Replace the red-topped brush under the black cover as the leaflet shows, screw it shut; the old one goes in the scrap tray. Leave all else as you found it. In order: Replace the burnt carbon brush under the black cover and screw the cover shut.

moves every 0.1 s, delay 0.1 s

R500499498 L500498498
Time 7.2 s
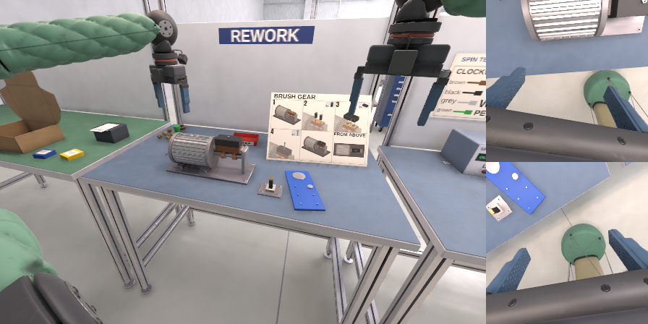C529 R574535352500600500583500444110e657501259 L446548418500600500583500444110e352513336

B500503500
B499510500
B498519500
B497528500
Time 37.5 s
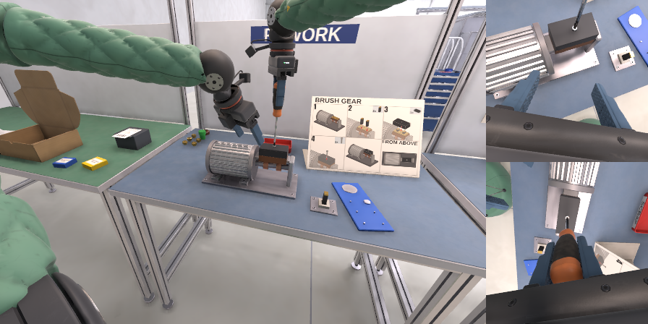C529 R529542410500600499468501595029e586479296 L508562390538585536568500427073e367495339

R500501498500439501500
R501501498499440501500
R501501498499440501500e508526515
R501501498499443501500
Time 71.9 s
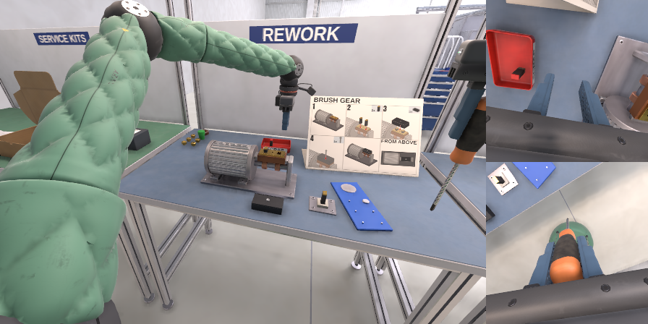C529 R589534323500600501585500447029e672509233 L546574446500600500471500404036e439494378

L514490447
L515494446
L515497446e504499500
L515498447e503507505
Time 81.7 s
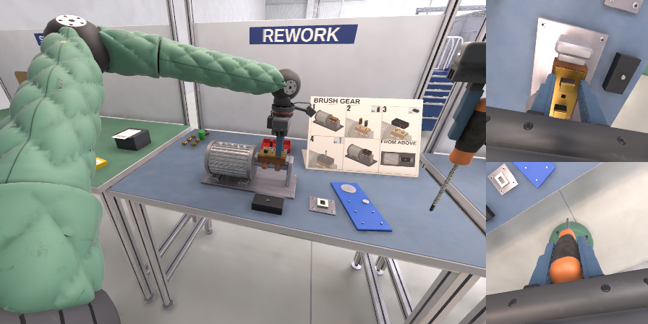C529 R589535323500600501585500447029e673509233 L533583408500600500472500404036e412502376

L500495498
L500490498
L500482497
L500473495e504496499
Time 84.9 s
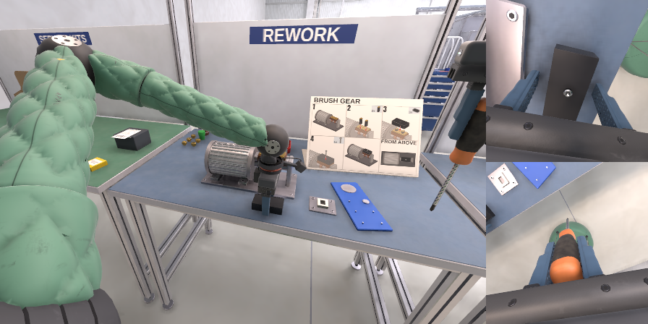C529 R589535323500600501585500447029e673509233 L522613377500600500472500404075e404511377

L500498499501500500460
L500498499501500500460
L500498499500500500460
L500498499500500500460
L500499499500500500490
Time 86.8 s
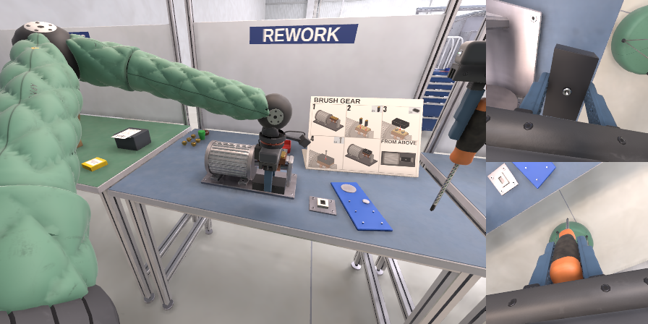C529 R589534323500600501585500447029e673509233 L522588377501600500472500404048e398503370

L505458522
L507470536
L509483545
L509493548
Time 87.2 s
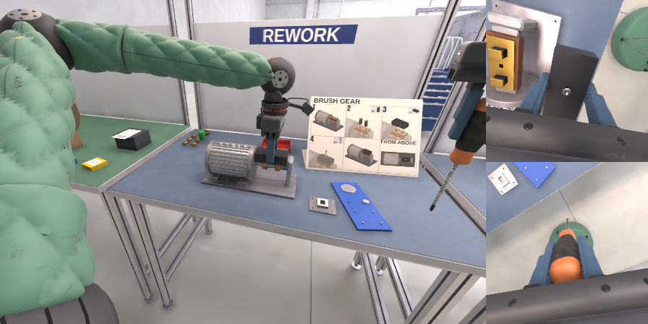C529 R589535323500600501585500447029e673509234 L524572389500600499472500404048e401500370

L508498545e521504512
L507501538e520506512
L505507524
L502514512
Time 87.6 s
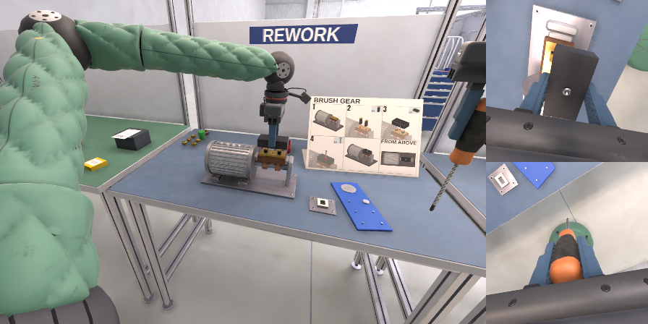C529 R589535323500600501585500447029e673509233 L527572408500600499472499404048e406501373

L501515504
L500512500
L500507498
hold
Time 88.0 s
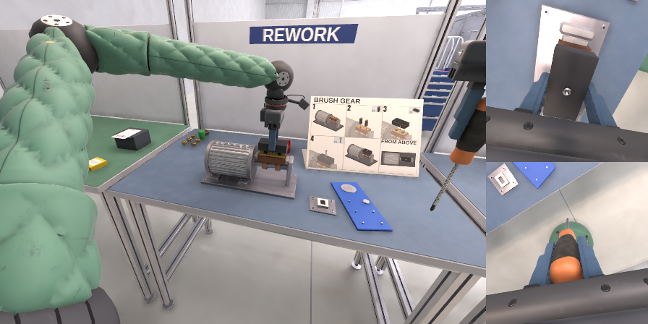C529 R589534323500600501585500447029e673509233 L528578410500600500472500404048e407503374

hold
hold
L500500499
L500503499
L500505498
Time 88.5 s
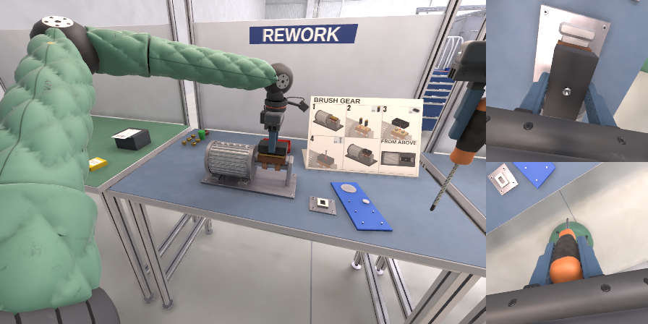C529 R589535323500600501585500447029e673509233 L528579410500600500472500404048e407503374

L499505498
L500504499
L500502499
hold
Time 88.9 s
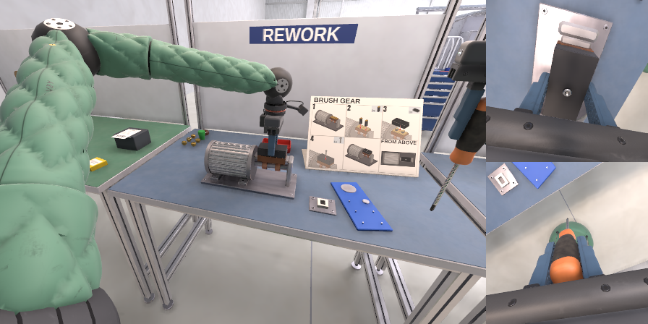C529 R589535323500600501585500447029e673509233 L528582410500600500472500404048e407504375

L500500498
hold
hold
R497498503500498500500 L500500499500500501527
R492498510500496500500 L500499499
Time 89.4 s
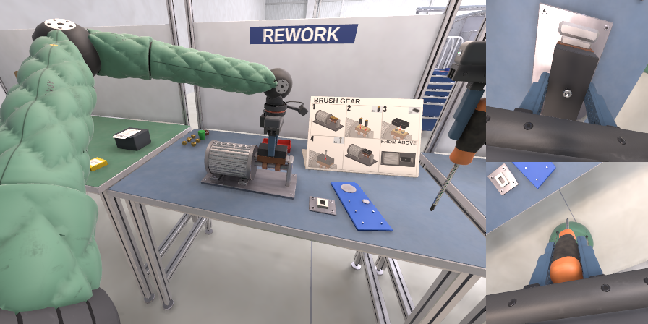C529 R589534324500600501585500448029e672509234 L527582410500600500472500404048e407504375

R485498520500493500500 L500494499500500500500
R479498529500489500500e485501538 L500486498
R473498535500486500500e480500544 L498475496500498500500
R470498539501485500500e477501547 L494469493500493500500
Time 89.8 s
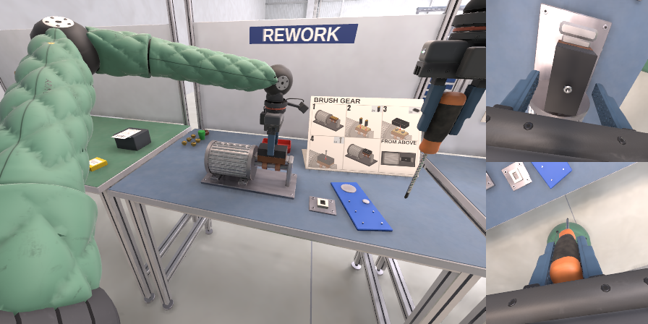C529 R582534334500600500591500459029e668509244 L527579410500600500472500404075e407503374

R469498541501485500500e474503549 L487470485500483500500
R470497541501485500500e472504548 L479474478501473499500e481495488
R470497540501484500500e470506546 L474479473502466495500e468502484
R469497541501484500500e468506545 L474481472503464490500e457509481
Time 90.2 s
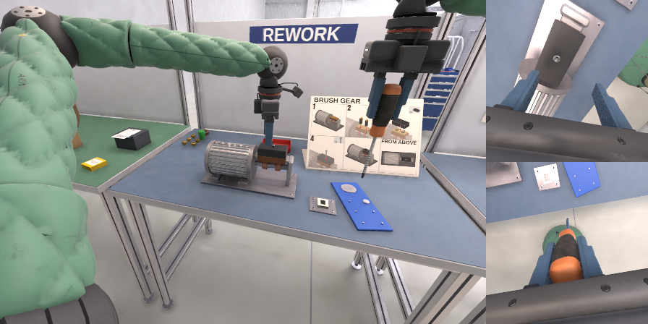C529 R567534354500600500599500484029e654508267 L519566402503600502509502400075e395500366

R469498542501484500500e467506544 L477486475507466483500e449521480
R470498542501484500500e465506542 L480491480510469478500
R471498541501485500500e464507540 L484493483511474477500
R471497541501485500500e461507539 L487494485511478479500
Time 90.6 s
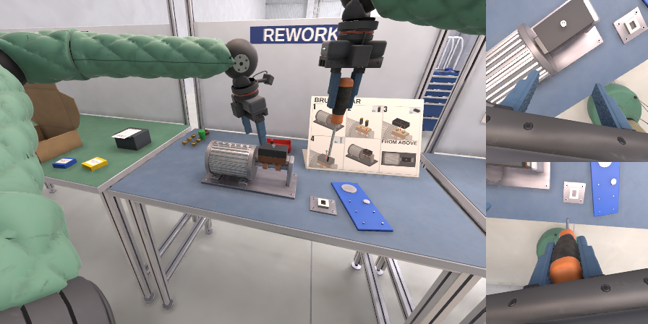C529 R556534371500600500600500505029e643508281 L511563394525595519550504414075e377508359

R471497541501484501500e458506538 L491495489508484484500
R470498542501484501500 L495496492505490489500
R471498542501485500500 L498497496502495495500
R471498540501485500500
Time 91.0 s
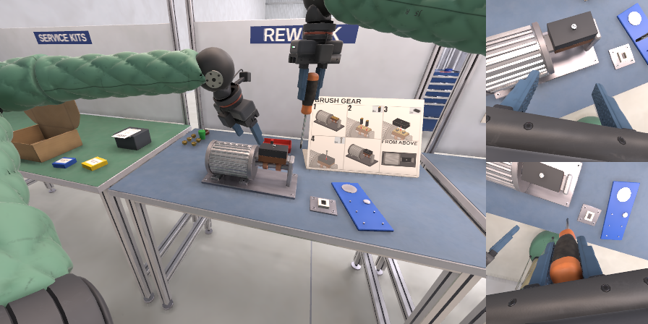C529 R543533390499600500596501528029e627510296 L508561390538585535568500426075e363522353

R472497538501485500500
R474498535502486500500
R481504525502490500500
R489510516501494500500
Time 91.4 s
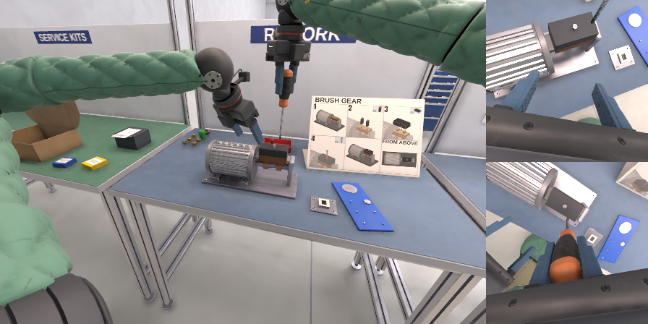C529 R531533406499600500588501548029e608511307 L508561390538585535568500427075e363523352

R496512506501497500500
R499511500
R500506498
hold
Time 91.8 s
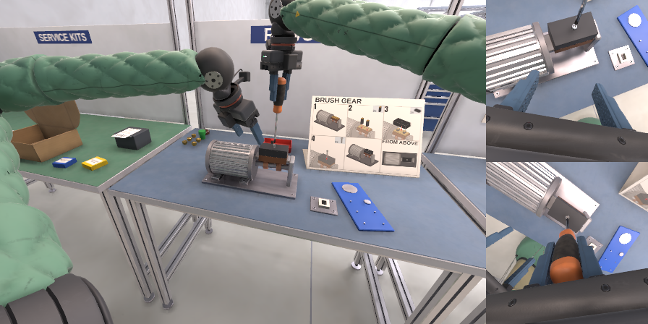C529 R529539409499600501586500551029e604515310 L508561390538585535568500427075e363523352

hold
hold
hold
R501499499
R501501499
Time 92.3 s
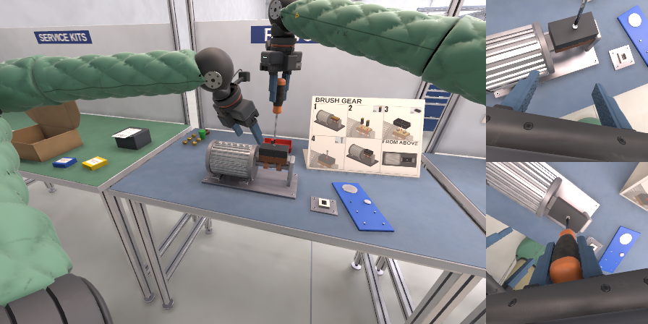C529 R529539409499600501586500551029e604515310 L508561390538585535568500427075e363523352

R501501499
hold
R500500498
R500501498
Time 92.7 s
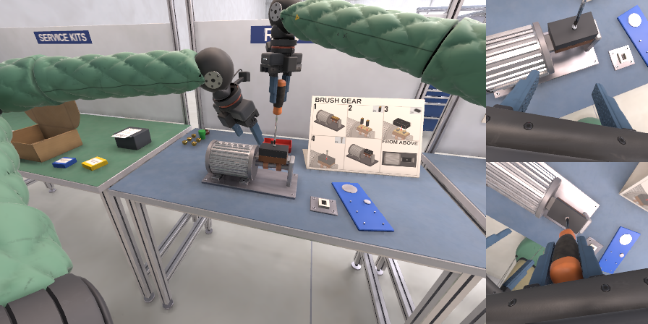C529 R529540409499600501586500551029e604515310 L508561390538585535568500427075e363523352

R500501498
R500501498500503500500
R501501498500522500500
R501500499500542500500e493494500
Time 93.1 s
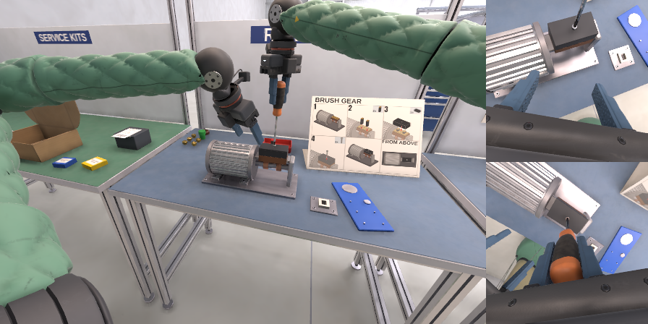C529 R529541409499600501589501546029e604515310 L508561390538585535568500427075e363523352

R501501499500550500500
R500501499500553499500
R500501498500552499500
R501501498500553500500
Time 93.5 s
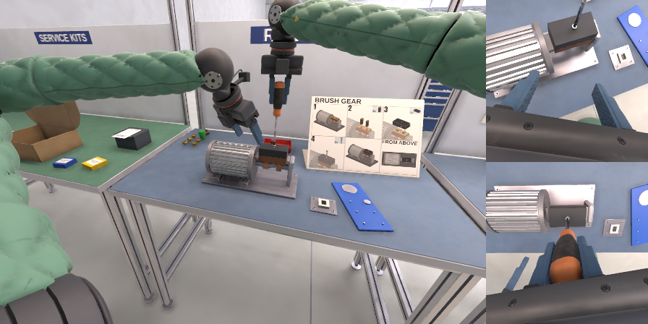C529 R529541410500600501596501473029e603510309 L508561390538585535568500427075e363523353

R501501498500551500500
R501500499500549500500
R500499498500532499500
R500497498e491498502
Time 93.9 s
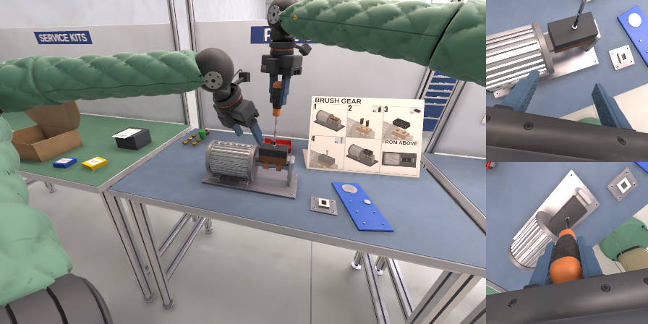C529 R529541410500600501554500416029e602507308 L508561390538585535568500427075e363523353

R501495498
R501493498501496500500
R501494498501478500500
R500497498500459500500
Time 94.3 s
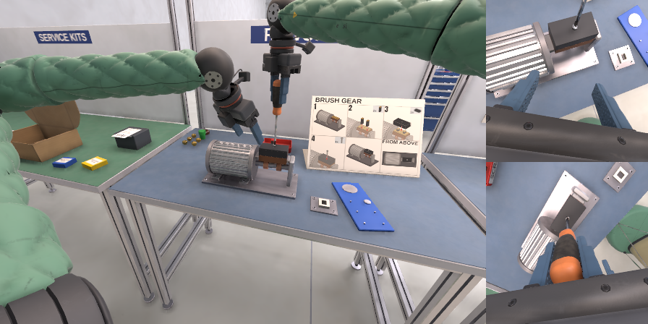C529 R529540409501600501553501415029e602505307 L508561390538585535568500427075e363523352

R500499498500450500500
R500499499500449500500
R500498499500447500500
R500498498500447500500e494513508
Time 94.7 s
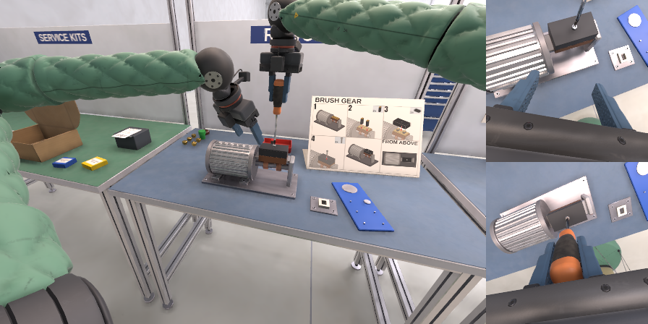C529 R529540410500600502597501478029e604512309 L508561390538585535568500427075e363523352

R500499497500448500500
R500498497500452500500
R500498498500469500500
hold
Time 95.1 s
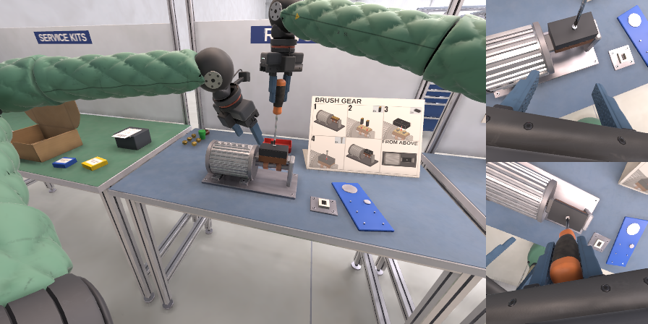C529 R529540409498600501588501548029e604515310 L508561390538585535568500427075e363523352

hold
hold
hold
hold
R500498498501499500500
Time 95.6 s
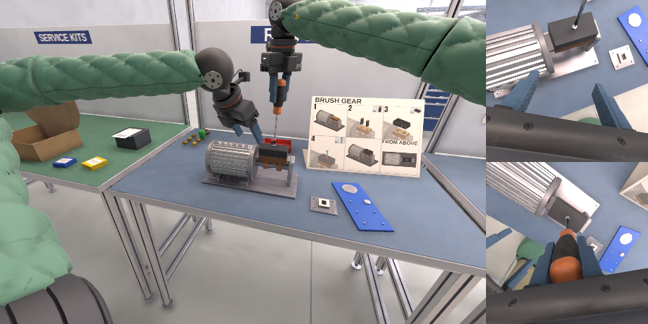C529 R529540409499600501586501551029e604515310 L508561390538585535568500427075e363523352

hold
R500498498500500500500
hold
hold
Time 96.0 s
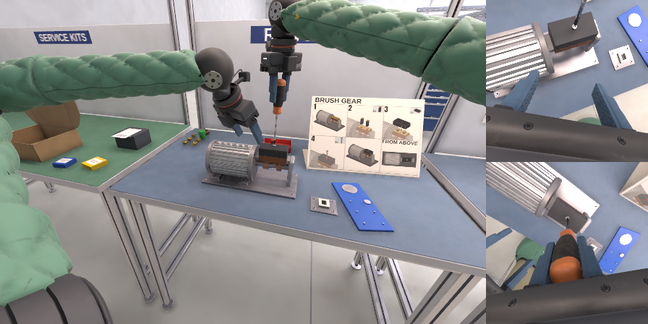C529 R529540409499600501586501551029e604515310 L508561390538585535568500427075e363523352

R501499498
R501500497
R500501498
R500501498
R500502498
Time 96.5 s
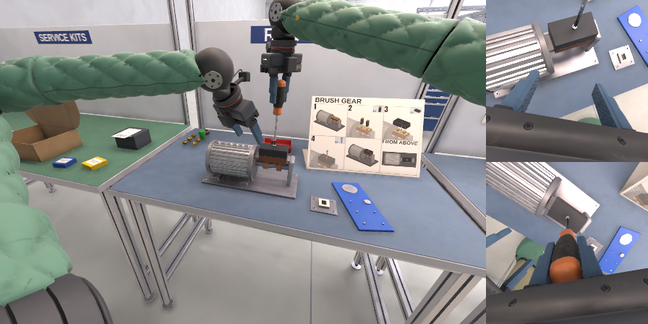C529 R529541409499600501586501551029e604516310 L508561390538585535568500427075e363523352

R500501498500504500500e493499502
R500501498500523500500e491484497
R500501498500543500500
R501501498500552500500e491488499
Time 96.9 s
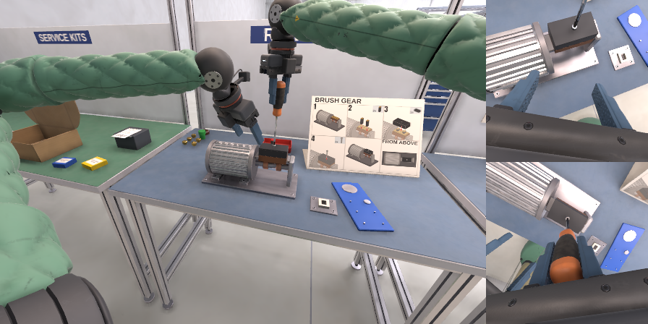C529 R529541409499600502596501529029e604510308 L508561390538585535568500427075e363523353

R501501499499555500500
R501501499499558500500
R500501498500556499500
R501501498500557499500e488490499
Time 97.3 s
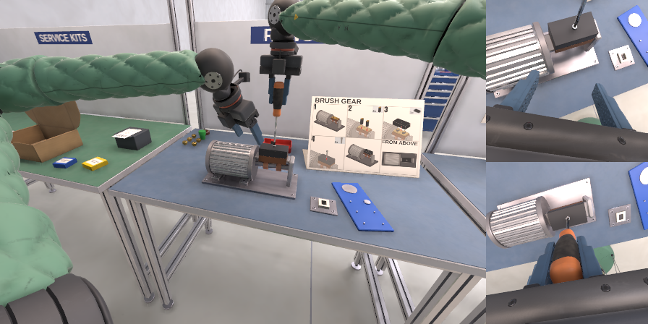C529 R529541410500600502586501449029e602504306 L508561390538585535568500427075e363523353

R501501498500557500500
R501501498500557500500
R501501498499556499500e485490500
R500501498499557499500
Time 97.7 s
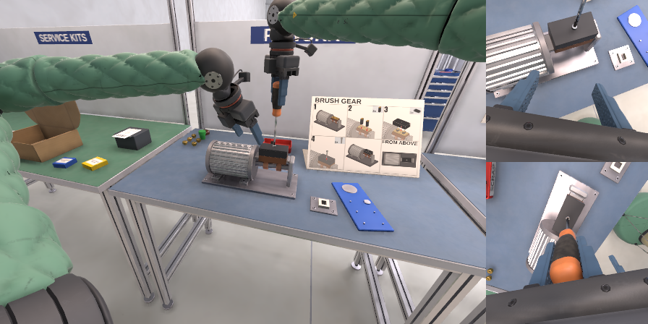C529 R529541410501600501528501404029e601499305 L508561390538585535568500427075e363523353

R500501497500557499500
R500501497500555499500
R501501498499552500500
R501501498499549500500
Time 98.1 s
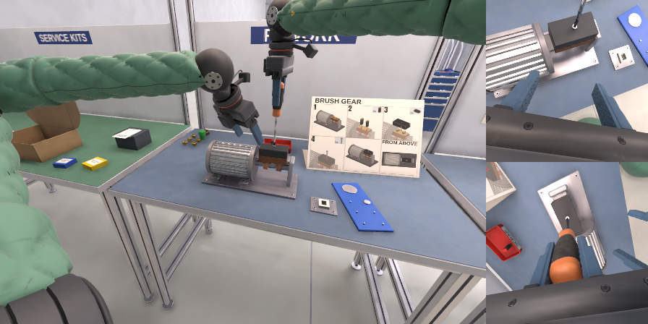C529 R529542409501600500439501421029e597492302 L508562390538585535568500427075e363523353

R500501498499551499500
R500501497499555499500
R500501497500558499500
R500501497499559500500
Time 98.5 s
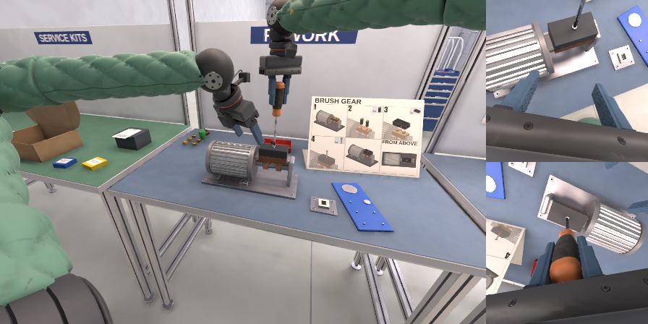C529 R529542409500600499403500477029e594487300 L508562390538585535568500427075e363523353

R500501498499560500500
R500501498499560500500e476490500
R500501498499559499500
R499501498499559499500
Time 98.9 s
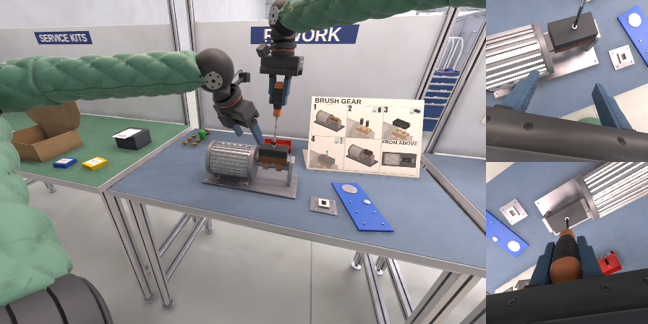C529 R529541409498600499429499570029e586478295 L508561390538585535568500427075e363523353

R500501498499559499500
R500501498499560500500e471490499
R500501498499560499500
R500501498499561499500
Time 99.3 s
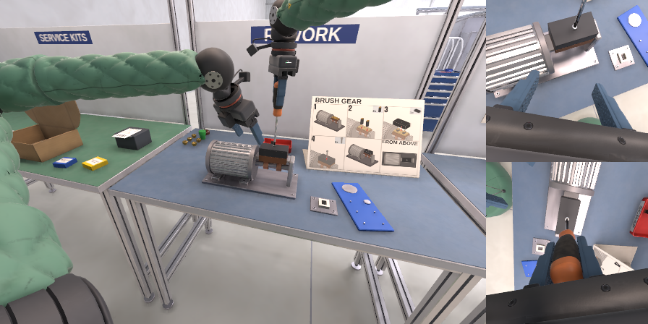C529 R529541410497600500509500600029e577470291 L508561390538585535568500427075e363523353

R501501498499556499500
R501501497499552499500e484502505
R501500497499543499500e494508509
R501498497499524500500
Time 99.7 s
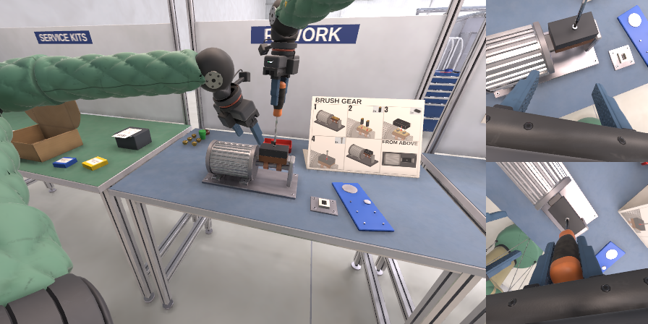C529 R529542410499600502579500562029e572467289 L508561390538585535568500427075e364523353

R501496497
R500494497
R500493497499492499500 L500498498501500500500
R499495498500470499500 L500498498
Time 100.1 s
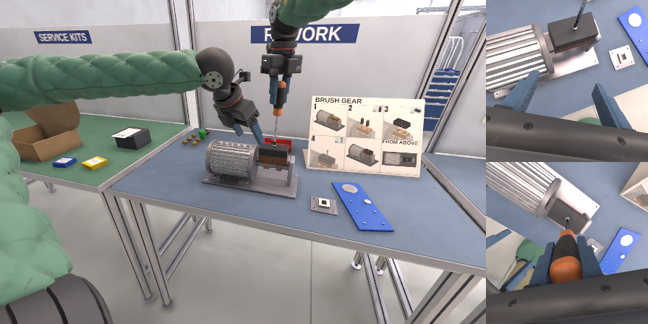C529 R529540409499600501585500552029e571467288 L508561390538585535568500427075e363522352

R500497498500450500500
R502499499500441501500
R502499499500442501500
R501499498500440500500
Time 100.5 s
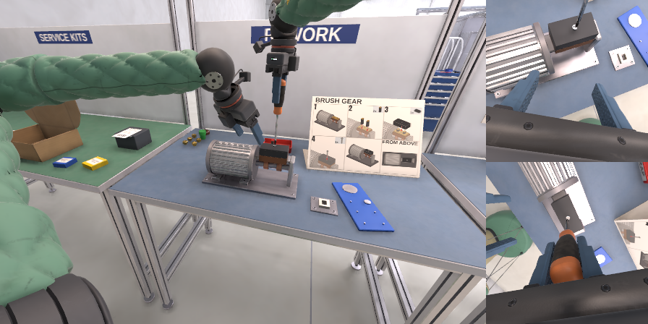C529 R529540409498600500528500596029e582474293 L508561390538585536568500427075e363522353

R499498497500441500500e512524517
R499498497500441500500
R500498498501441500500
R501499498501441500500
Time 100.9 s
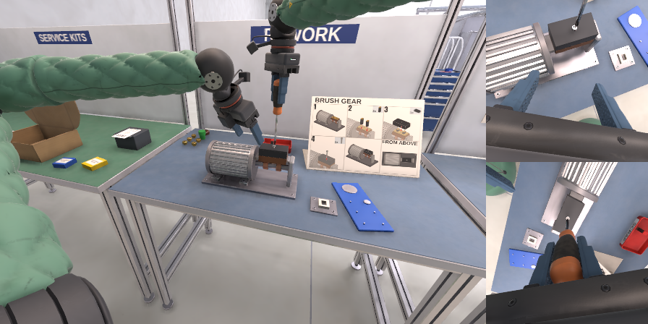C529 R529540409499600499443501582029e590482297 L508561390538585536568500427075e363523353

R501499498500440500500
R501499498500441500500e503524515
R500499498500444500500
R500498498500447500500
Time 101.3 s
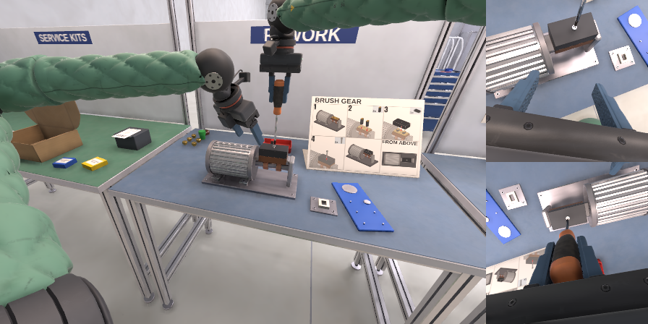C529 R529540409500600499400500509029e594489300 L508561390538585536568500427075e363523352

R500499498500450500500e498515511
R501499498500451500500
R500498498500447500500
R501499499500444500500e501520512
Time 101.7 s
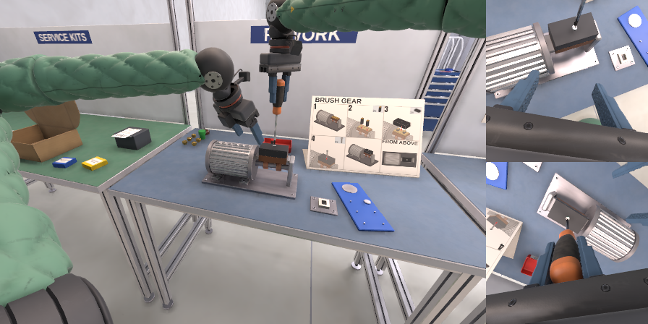C529 R529540409501600499422501437029e597494303 L508561390538585536568500427075e363523352

R500498499500442500500
R500498498500442500500
R500499498500443500500
R500499498500444500500e498519511
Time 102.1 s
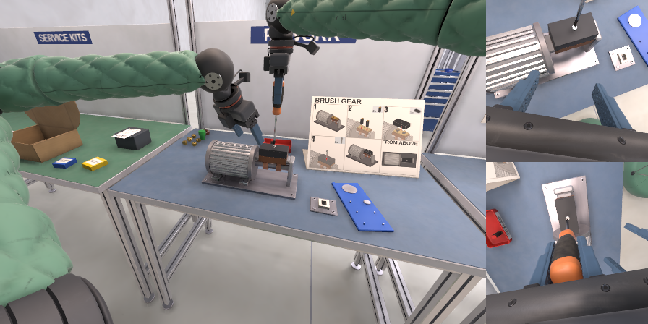C529 R529540409502600501497501400029e601501305 L508562390538585536568500427075e363523352

R500498499500444500500
R500498498500443500500
R501498498500442500500
R501499498500443500500e497517510
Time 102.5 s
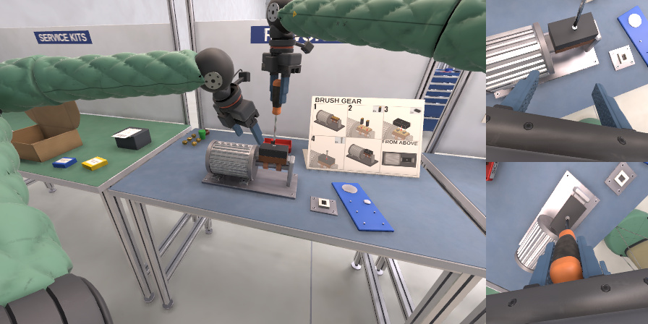C529 R529540409501600502574501432029e603507307 L508561390538585536568500427075e363523352

R500498498500445500500
R499499498500446500500
R499499498500446500500
R500498499500446500500
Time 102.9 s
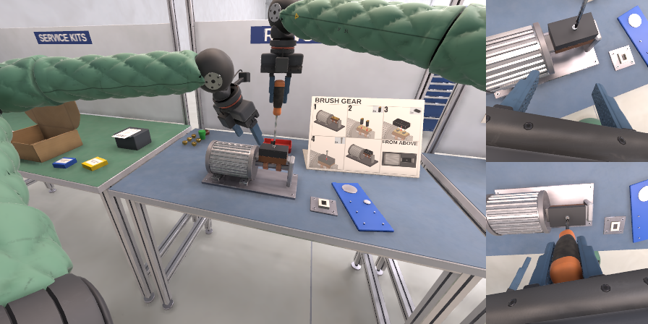C529 R529540409499600502600501508029e604512309 L508562390538585536568500427075e363523352

R501498498500461500500
R500498498500483500500
hold
hold
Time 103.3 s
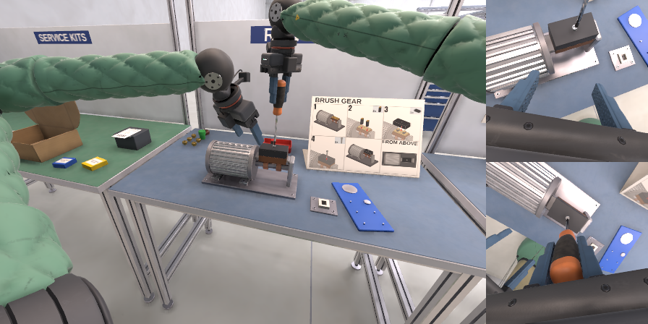C529 R529540409499600501586501551029e604514310 L508562390538585536568500427075e363523352

R501499499501500500500
hold
R501499499501500500500
R500499499
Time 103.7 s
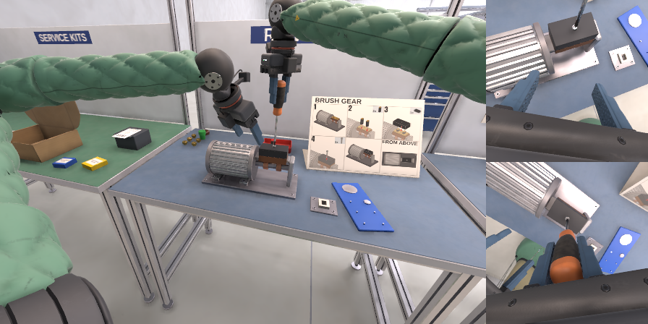C529 R529541409499600502586500551029e605514310 L508562390538585536568500427075e363523352

R500500498
R500501498
R500502498
R500502498500504500500
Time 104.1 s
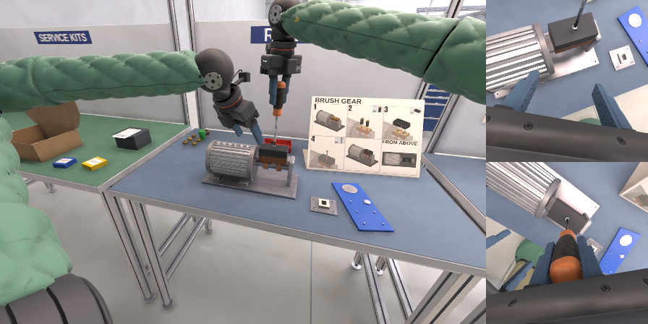C529 R529542410499600502586500551029e605515310 L508562390538585536568500427075e363523352

R501501498500522500500e493497501
R501501499500542500500
R501501499500552500500
R500501499500555499500
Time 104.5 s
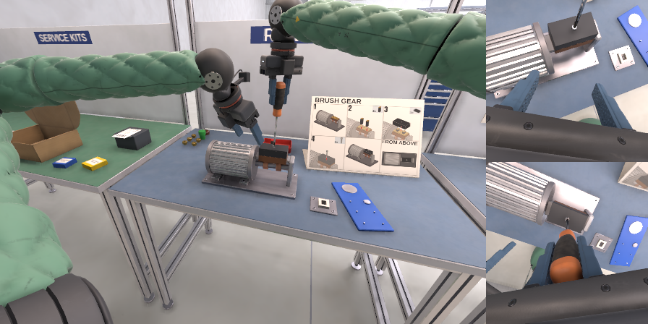C529 R529541410499600502598501522029e605512309 L508561390538585536568500427075e363523353

R500501498500556499500
R501501498500558500500
R501501498501557500500e490492500
R501501498500558500500
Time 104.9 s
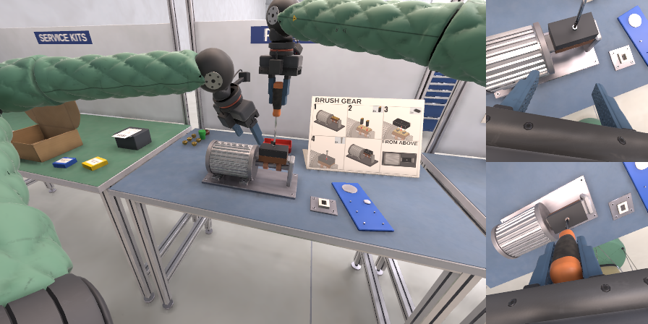C529 R529541410501600502582500443029e603507308 L508561390538585536568500427075e363523353

R500501498500557500500
R500501498500557499500e487491501
R500501498500558499500
R500501498500557499500
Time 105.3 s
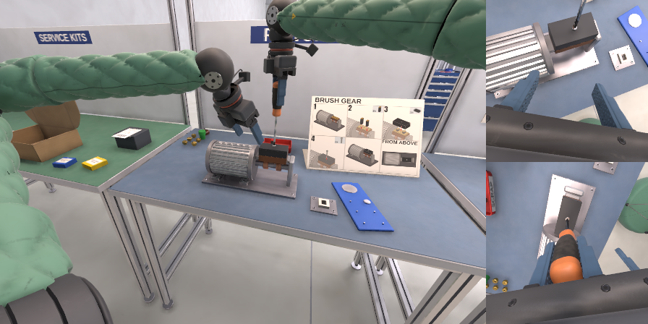C529 R529542410502600500499500400029e600500305 L508561390538585536568500427075e363523353

R500501498500558500500e486491500
R500501498501557500500
R500501498501557499500
R500501498500557499500
